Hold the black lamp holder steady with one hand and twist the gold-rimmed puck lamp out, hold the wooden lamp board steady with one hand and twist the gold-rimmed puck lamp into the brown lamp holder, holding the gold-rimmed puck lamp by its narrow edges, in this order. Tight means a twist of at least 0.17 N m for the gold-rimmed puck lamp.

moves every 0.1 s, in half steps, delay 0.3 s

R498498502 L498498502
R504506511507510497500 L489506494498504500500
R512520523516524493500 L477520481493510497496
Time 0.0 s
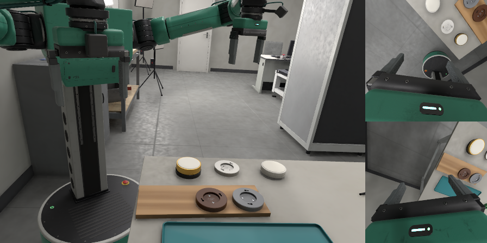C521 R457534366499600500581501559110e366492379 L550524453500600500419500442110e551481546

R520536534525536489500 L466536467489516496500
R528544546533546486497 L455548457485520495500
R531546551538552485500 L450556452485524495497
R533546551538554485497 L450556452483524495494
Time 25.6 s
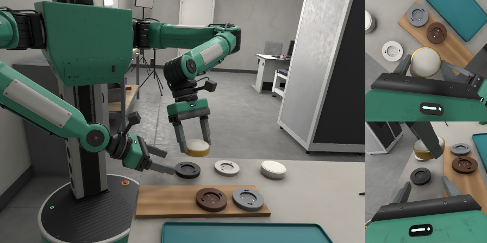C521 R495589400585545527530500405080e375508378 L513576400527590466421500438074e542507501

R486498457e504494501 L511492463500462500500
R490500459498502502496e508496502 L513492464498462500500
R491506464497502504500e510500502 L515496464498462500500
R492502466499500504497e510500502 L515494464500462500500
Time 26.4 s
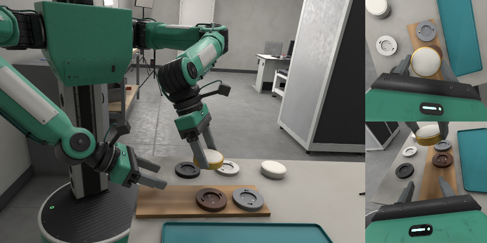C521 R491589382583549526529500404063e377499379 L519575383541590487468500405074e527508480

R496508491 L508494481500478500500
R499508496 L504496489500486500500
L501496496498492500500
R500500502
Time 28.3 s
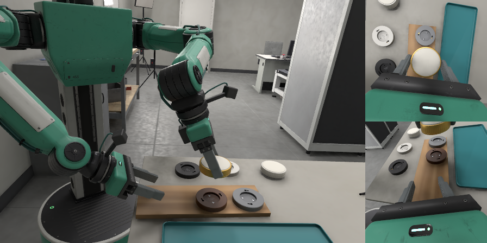C521 R490592377583550525529499404060e379500380 L522575375544590498497500400074e513511468

R499514504 L499542504
R499512504 L499528504
R499512504 L499516504
R500514502 L497510504
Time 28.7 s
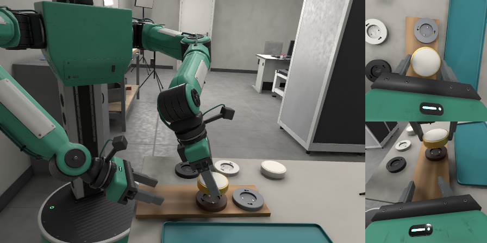C521 R490596376583550525529500404060e379503380 L522587375544590498496500400074e511518468

R498520502 L500508502
R498524502 L500506500
L502506500
hold
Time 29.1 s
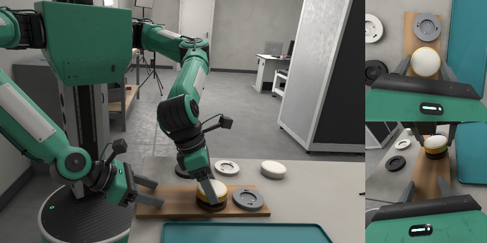C521 R490597377583549525530499404060e379505380 L522592376544590498496500400074e510521467

hold
R497524504
hold
hold
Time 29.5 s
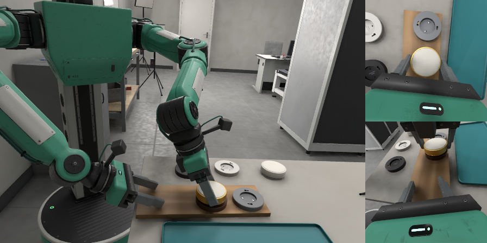C521 R490597377584548526530499404060e379507380 L522593376544590498496500400074e509522467

hold
L502500502
L504500501
hold
L504500501
L502500500
L502502500
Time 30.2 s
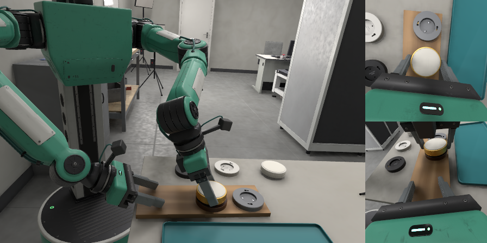C521 R490597376584547526530499404060e379507380 L522593376544590498496500400074e509522467

L500502502
L500502502
L500502502
hold
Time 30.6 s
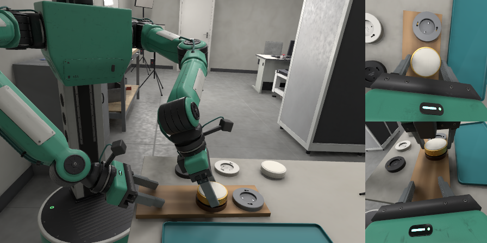C521 R490597377584547526530499404060e379507379 L522594375544590498496500400074e509522467

L500500502500500500500
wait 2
L500500502500504500500
L499500504500508500500
L499500504500514500500
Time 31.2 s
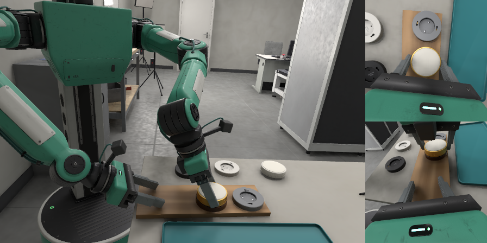C521 R490597377584547526530499404060e379507379 L522594376544590498496500400074e509522467

L500500502500520500500
L500500502500522500500
L500500502500522500500
L499500504500522500500
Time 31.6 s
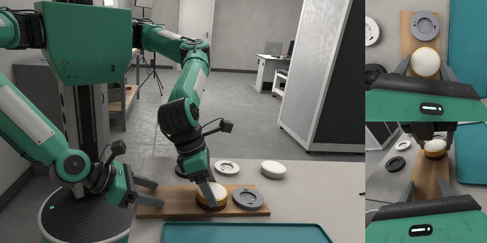C521 R490597376584547526530499404060e379507379 L522594376544590495489500401074e511522468

L499500504500520500500
L500500502500516500500
L500500502500512500500
L500500502500508500500
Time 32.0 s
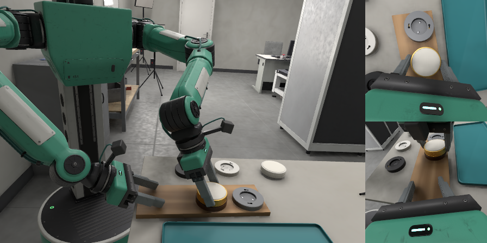C521 R490597376584547526530499404060e379507379 L522594376542590488473500404074e515521471

L500500502500506500500
hold
L500500502500504500500
L500500502500504500500
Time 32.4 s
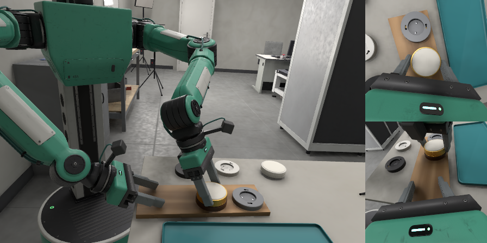C521 R490597377584547526530499404060e379507379 L522594376541590485466500406074e517520472

L500500502502506500500
R500500500500500500500 L500500502500500500500
hold
R502500502
hold
R499500504
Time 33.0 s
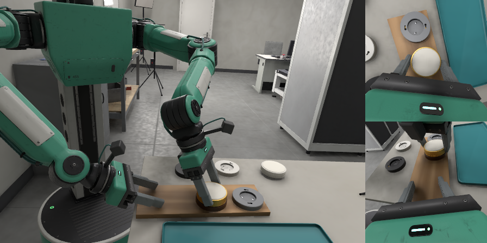C521 R490597376585546526530500404060e379507379 L522594376541590485465500406074e518520473

L502500502500500500514
hold
hold
hold
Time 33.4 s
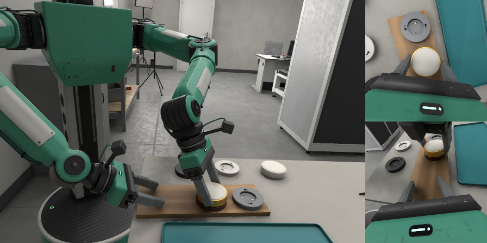C521 R490597376584547526530499404060e379507379 L522594376541590485465500406074e518520473

R500498502 L498496502
R500494502 L497490504
R498484502500500500510 L495480503
R492474500 L495470505500500500503
R482466497500500500520 L491456506500500500512
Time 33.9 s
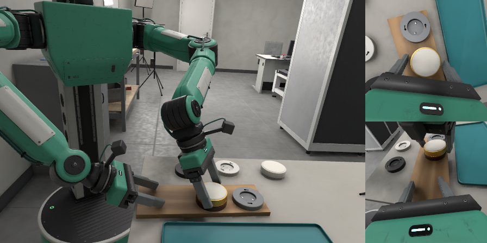C521 R490597376584547526530500404060e379506379 L522594375541590485465500406088e518520473

R474456495 L486444508
R469448494500500500520e472462499 L486436508500500500510
R467444492e464468497 L486430509
R467448492e464468499 L484434509
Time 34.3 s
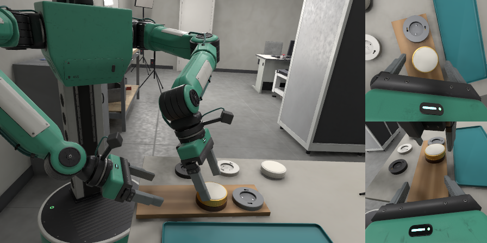C521 R488591376584547526529500404090e376502379 L521587376541590485465500406100e519516473

R469454494e473470501 L486444508
R476464495 L491456504
R486474497 L495468505
R492486498 L495480503
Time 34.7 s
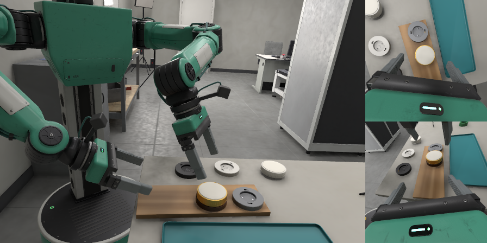C521 R481580373584547526529500404110e368494379 L517573377541590485465500406110e521508475

R496494501
hold
hold
hold
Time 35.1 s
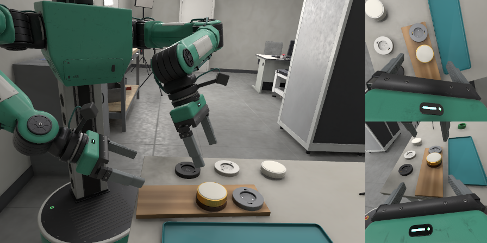C521 R478576372584547526529500404110e364489379 L516567378541590485465500406110e521505475

hold
hold
hold
hold
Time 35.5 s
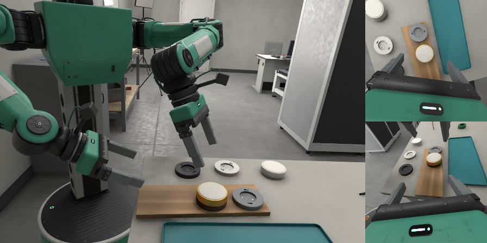C521 R478576372584547526529500404110e364489379 L516567378541590485465500406110e521505475

hold
hold
hold
hold
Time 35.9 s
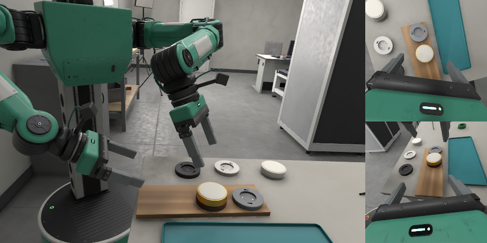C521 R478576372584547526529500404110e364489379 L516567378541590485465500406110e521505475

done
